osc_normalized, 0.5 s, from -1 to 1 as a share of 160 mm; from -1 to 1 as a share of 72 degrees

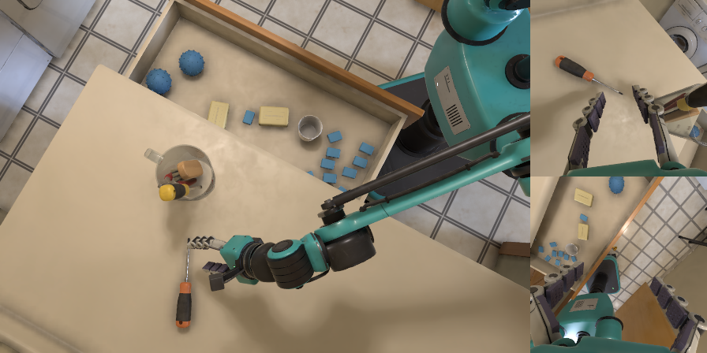R 495 -296 1135, 0 0 -100, -34 -94 0, 116. L 839 202 1016, 64 -20 -74, 22 -88 42, 53. Camera 703 182 1951, -4 -11 -99, -96 29 0

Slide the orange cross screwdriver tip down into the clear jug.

[0.000, 0.000, 0.000, 0.000, 0.000, 0.000, -1.00, 0.161, 0.185, -0.131, 0.071, 0.053, 0.313, 0.09]
